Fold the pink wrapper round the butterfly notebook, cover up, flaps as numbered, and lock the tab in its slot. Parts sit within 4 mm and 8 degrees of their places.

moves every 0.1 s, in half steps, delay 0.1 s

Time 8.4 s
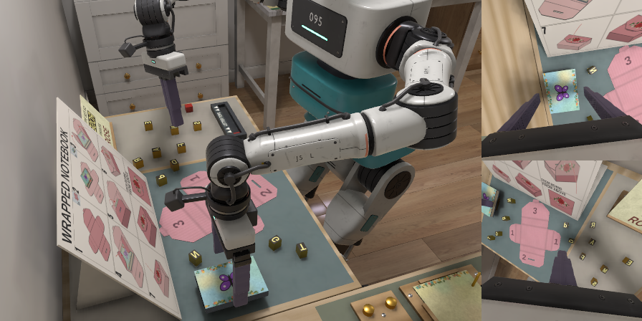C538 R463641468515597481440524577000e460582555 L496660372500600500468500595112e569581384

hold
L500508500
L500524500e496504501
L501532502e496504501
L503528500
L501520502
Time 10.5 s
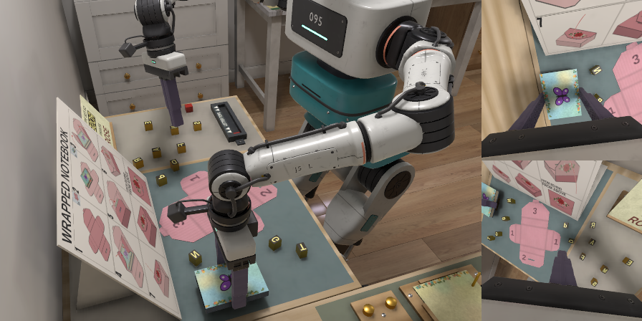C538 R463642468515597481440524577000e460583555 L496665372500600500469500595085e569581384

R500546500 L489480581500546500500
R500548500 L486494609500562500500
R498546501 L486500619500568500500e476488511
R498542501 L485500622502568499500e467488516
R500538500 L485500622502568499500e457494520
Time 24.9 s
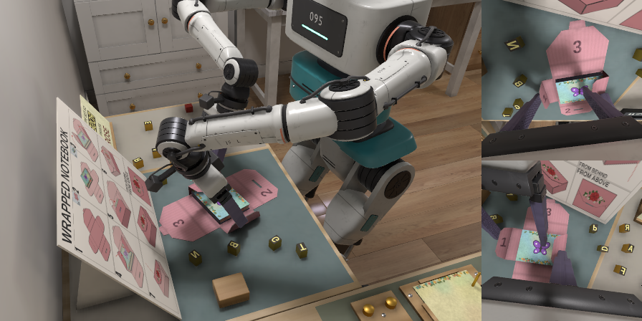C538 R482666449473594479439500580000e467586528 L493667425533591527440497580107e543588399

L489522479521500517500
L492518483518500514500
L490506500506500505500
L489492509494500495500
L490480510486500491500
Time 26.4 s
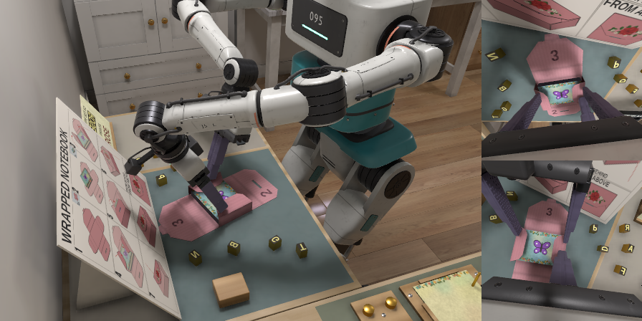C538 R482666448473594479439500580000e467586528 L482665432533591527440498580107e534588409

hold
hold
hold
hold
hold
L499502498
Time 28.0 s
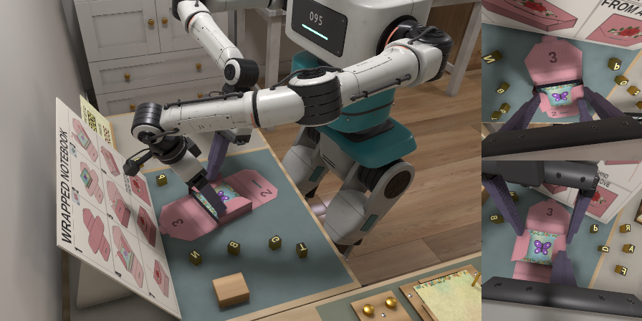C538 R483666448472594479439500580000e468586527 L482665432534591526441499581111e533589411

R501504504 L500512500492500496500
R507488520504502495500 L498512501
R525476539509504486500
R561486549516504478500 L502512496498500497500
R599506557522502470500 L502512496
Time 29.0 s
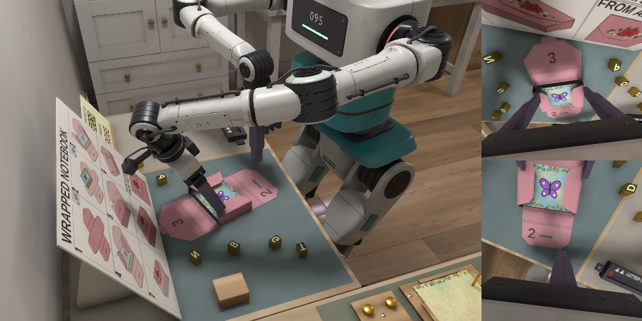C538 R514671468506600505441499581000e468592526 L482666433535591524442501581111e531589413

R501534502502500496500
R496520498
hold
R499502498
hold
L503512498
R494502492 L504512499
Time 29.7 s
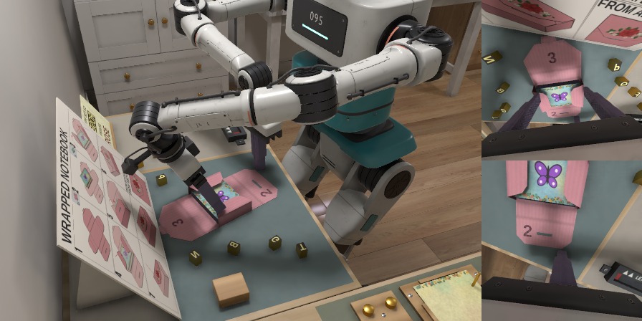C538 R514674468507600505441500581000e468595526 L482666433535591524442501581111e531589413

R487502487 L507514500
R486500485
R490496490
R491492492
R491488492
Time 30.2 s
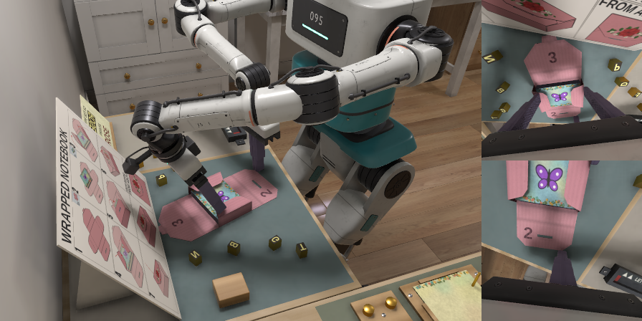C538 R513674467508599506441500581000e468595526 L482666433534591524441501581111e532589412

R488482491497500502500
R487476490
R484472489
R480472487496500505500
R478480484489500516500e500466500
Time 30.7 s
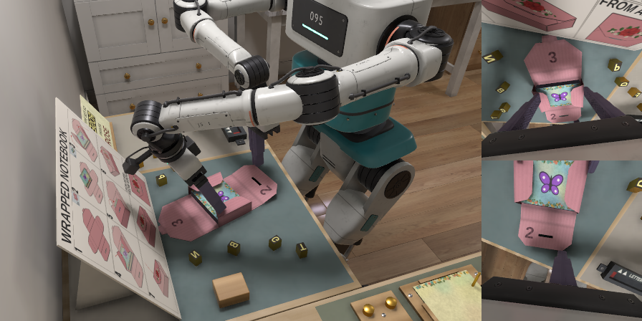C538 R512667466508600506441500580000e468592526 L482666433534591524441501581111e532589412

R474490482481500527500e500464500
R467494477478500530500
R464492472481500525500
R475494481488500514500
hold
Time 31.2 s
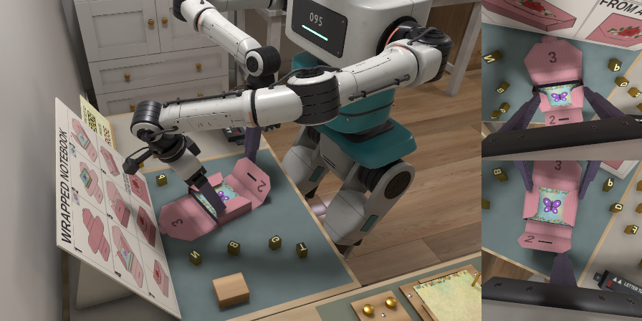C538 R505665461487599490441500580000e468585526 L482666433534591524441501581111e532589412

R496500498
hold
hold
L499502498500500500500
hold
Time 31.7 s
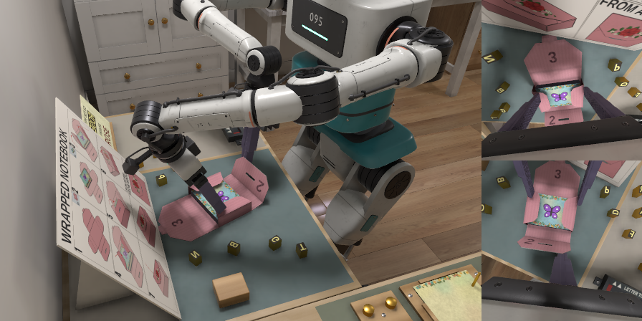C538 R505665461486599489441500580000e468585526 L482666433534591524441500581111e532589411

L500502500
hold
L500500500500500500500
hold
hold
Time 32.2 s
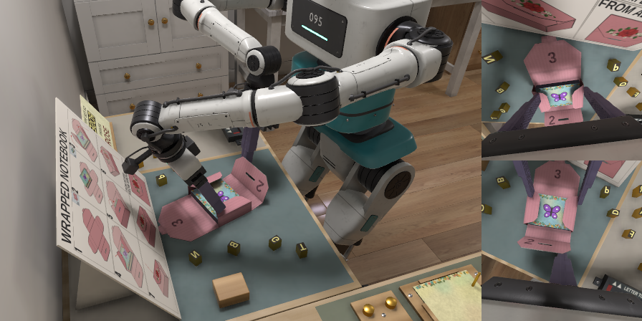C538 R504665460486599490441500581000e468585526 L481665433533591525441500581111e532589411

hold
L500502500500500500508
L503506500499500498500
L507512500496502495500
L507514500496502495500
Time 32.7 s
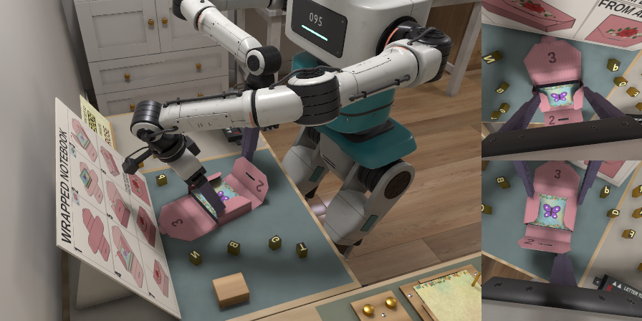C538 R504665461486599490441500580000e468585526 L481666433534591524441501581119e532589412

hold
hold
L507512500
hold
hold
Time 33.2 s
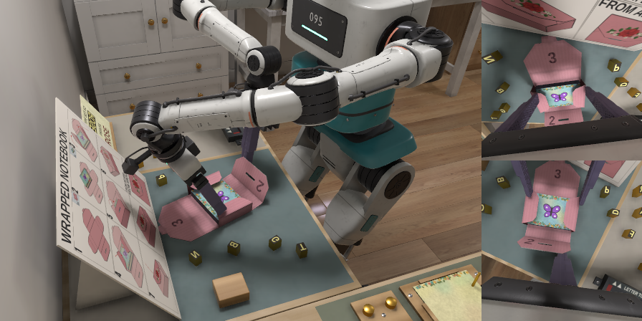C538 R505665461486599490441500580000e468585526 L481666433534591524441500581119e532590412

hold
L500500500500500500500
hold
hold
hold
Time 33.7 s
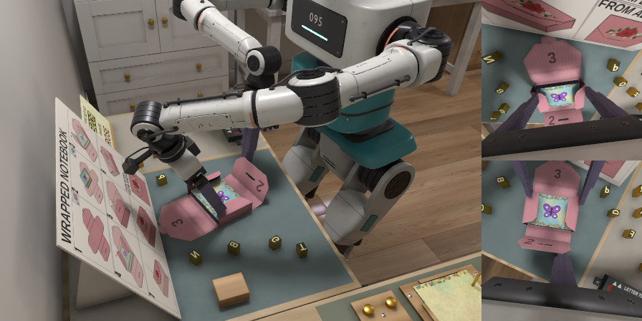C538 R505665461486599490441500580000e468585526 L481665433533591525441500581119e532589411

R500500500 L500500500500500500500
hold
hold
hold
L500502500500500500504
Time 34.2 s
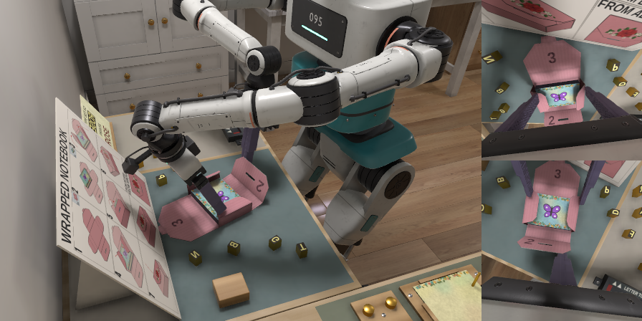C538 R505665461486599490441500580000e468585526 L481665433533591525441500581119e532589411

L503506500499500498500
L507512500496502495500
L509514498495502494500
hold
hold
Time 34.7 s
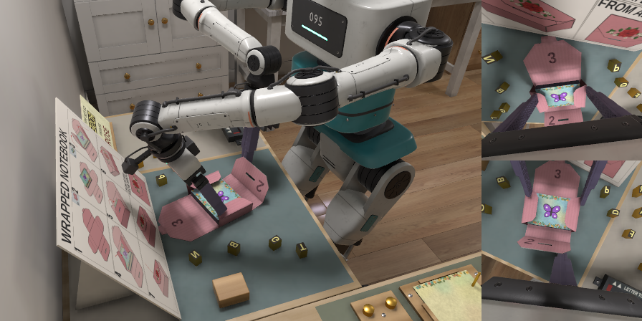C538 R505665461486599489441500580000e468585526 L481666433534591524441501581123e532590412

L509512498
hold
hold
hold
R474500482491502514500
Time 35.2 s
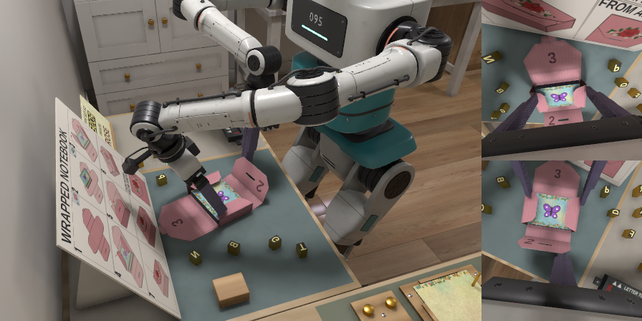C538 R505665461486599490441500580000e468585526 L481666433534591524441501581123e532590412

R451502469482502526500
R466518478486502521500
R490532493492502509500
R502536503500500497500
R505530506507500492500
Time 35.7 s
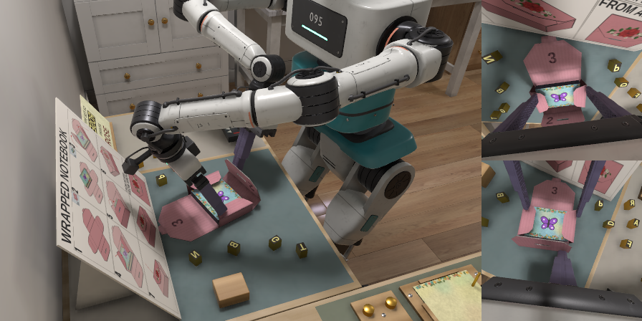C538 R499670457474595481442500581000e469587525 L481666433534591524441501581123e532590412

R501522504507500492500
R498514501505500494500
R493508498
R489502496
R485496494
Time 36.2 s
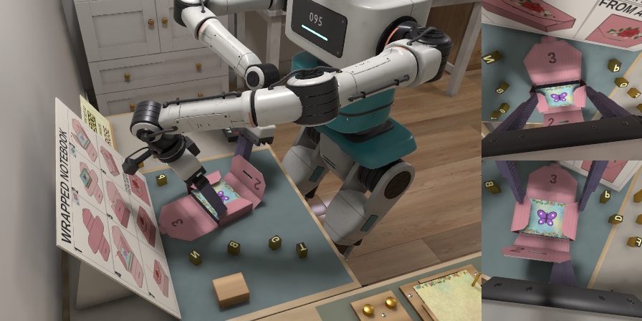C538 R498674457479597485442500581000e469589525 L481666433534591524441501580123e532590412

R482492493500500500500
R484484492
R484478492
R483474491496500505500
R481474489493500510500
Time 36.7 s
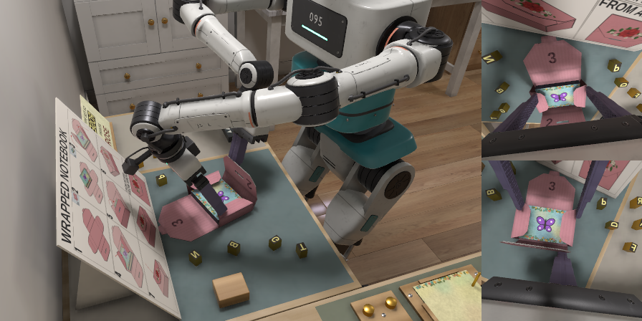C538 R494670456478596485442500581000e468586526 L481666433534591524441501580123e532590412

R481476485490500513500
R477480483488500517500
R478482484484500522500
R481486485484500525500
R482496486487500520500
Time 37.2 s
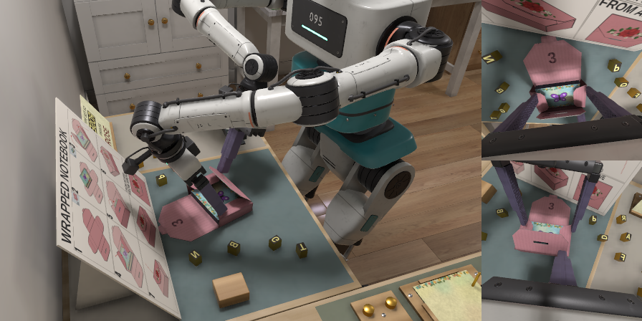C538 R489664452463589473442500581000e469582525 L481666433534591524441501580123e532590412

R483504488490500513500
R486506491493500508500
R491508495496500505500
R494512495
R496516498
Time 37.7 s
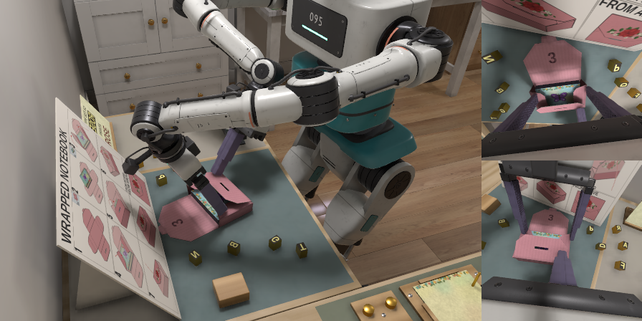C538 R486665449454583467442500581000e469583524 L481666433534591524441501580123e532590412

R499514498
hold
hold
R501508502
R504504505
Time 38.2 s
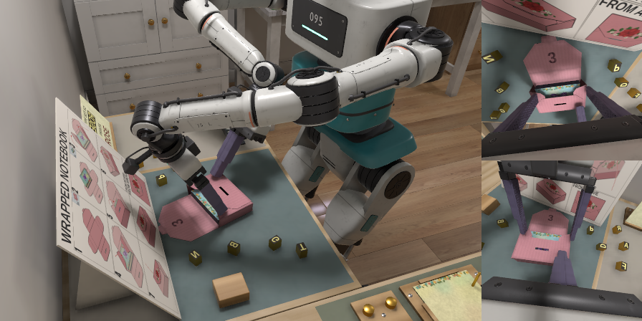C538 R486665449454582467442500581000e470583524 L481666433534591524441501580123e532590412

hold
R502504503
R501504502
hold
L509510498496502495489
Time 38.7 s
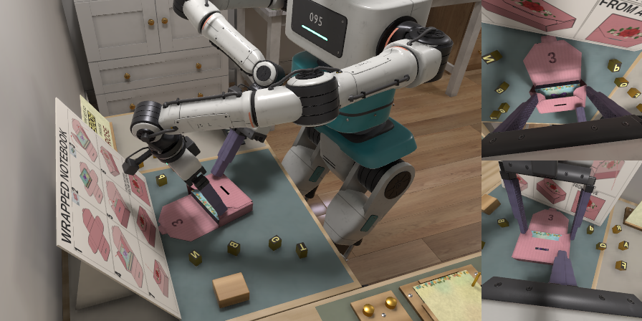C538 R486665449454582467442500581000e470583524 L481666433534591524441501580123e532590412

hold
hold
hold
hold
hold
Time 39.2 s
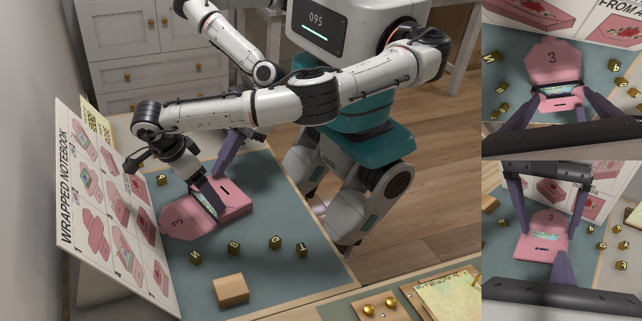C538 R486665450454582467442500581000e470583524 L481666433534591524441501580112e532590412

hold
hold
hold
L509512498
hold
hold
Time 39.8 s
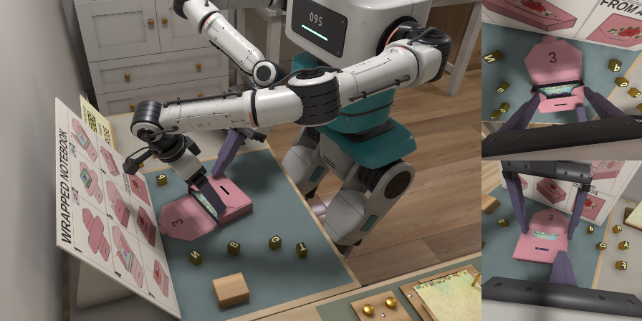C538 R486665449454582467442500581000e470583524 L482666433534591524441501580112e532590411

hold
R501508502
R501512502
R508510507 L516512505
R514508512 L524512512
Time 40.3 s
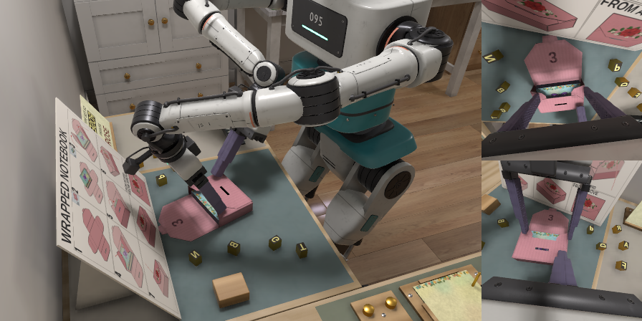C538 R486665450454582466442500581000e470583524 L482666433533591524440501580112e533589410

R518508514 L529512515
R518508514 L529512515
R517508515 L525512513
R515508513 L524510512
R517508515 L524510512
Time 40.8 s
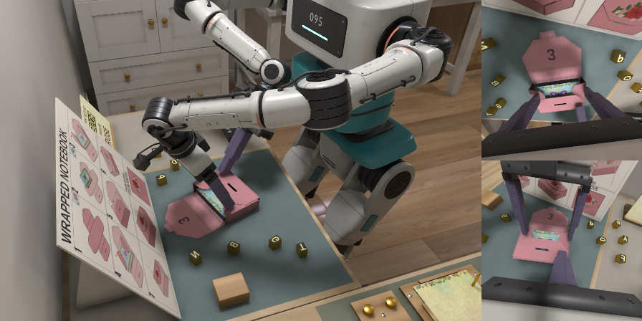C538 R491665453454582466442500581000e470583523 L487666436533591524440501580112e536588406

R515508513 L523510510
R510510510
L507508500499504496500
R501512504 L505494496506504501500
L507480492512504506500
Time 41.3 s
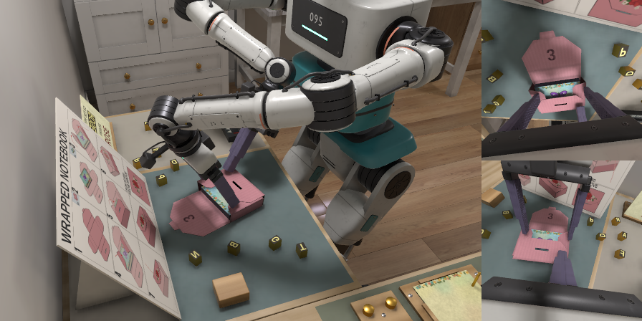C538 R493665454454582466442501581000e470584522 L489665437532591527441497581112e538588404

L514480479514502509500e538486464
L521492469514500509500e544494459
L516510475509500505500
L507522490504500502500
L500518497
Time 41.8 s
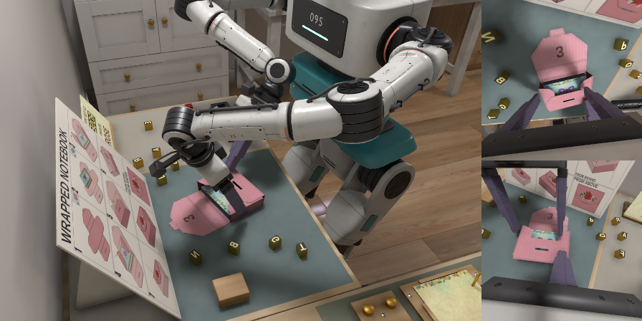C538 R493665454454582466442501581000e470584522 L493665432527590534442487580112e547588396

hold
L500502500500500500500
hold
L500500500
R500508503 L504500502
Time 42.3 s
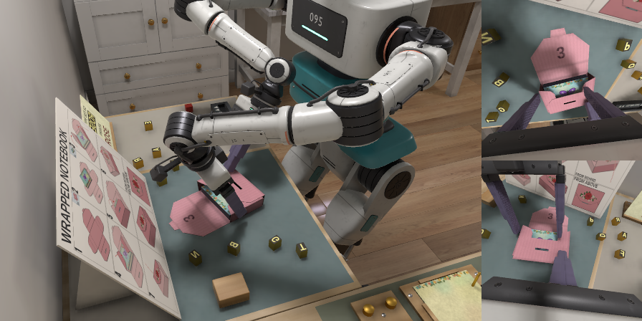C538 R493665454454582466442501581000e470584522 L493666432527590534442487580112e547588396

R497506500 L508500504500498500500
R494504499 L506500508
R494502499 L503500510
L497500512
L491500512
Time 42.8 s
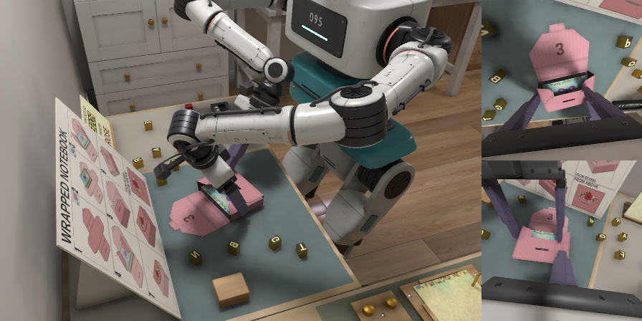C538 R492665454454582467442500581000e470583523 L494666434527590535441487580112e548588395

L491502512
L495502509
L496500505
L498500501
L504500495
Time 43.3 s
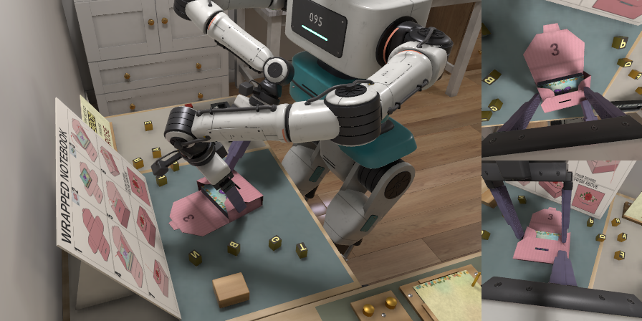C538 R492665454454582467442500581000e470583523 L493666436527590535441487580112e546588396

L507498490
L503488490498500497500
L498478497491500492500
L486484511483500488500
L477498525479500486500
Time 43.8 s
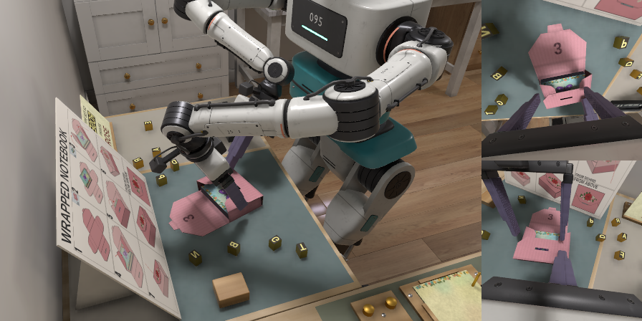C538 R492665454454582467442500581000e470583523 L492662435531591529441495580112e543586400

L476502531479500486500
L482502529482500486500
L492512519487500490500e464502545
L499524508491500495500
L501518502
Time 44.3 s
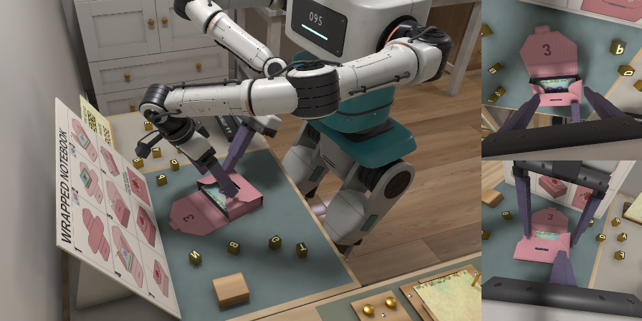C538 R492665454454582467442500581000e470583523 L488665442542590515441514580112e531587413

hold
hold
hold
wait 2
L498498501
hold
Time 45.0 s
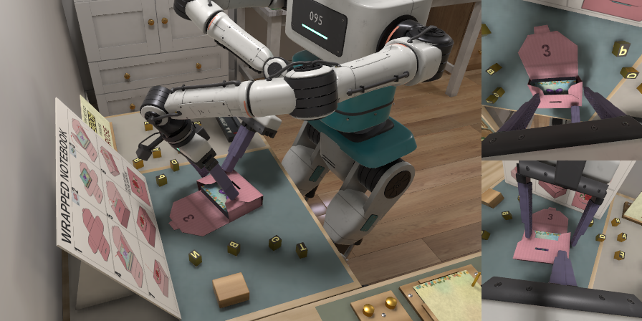C538 R492665454454582467442500581000e470583523 L489666442541590515441514580112e531587413

hold
hold
R498504501 L495504494504500502500
L493506488506500505500
R497504500 L495508486510500507500
L498508491512500509500
